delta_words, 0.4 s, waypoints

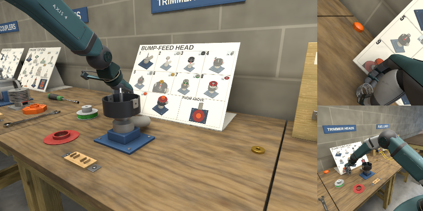R -134 236 732, 0 100 0, 51 0 86, 26, tips 15 24 125, 21 64 126, 4 65 126. Base. Camera 263, -1 29 96, 100 2 0

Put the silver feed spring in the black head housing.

R left 1 up 25 near 2 close 16t501512497i500494498m500498499
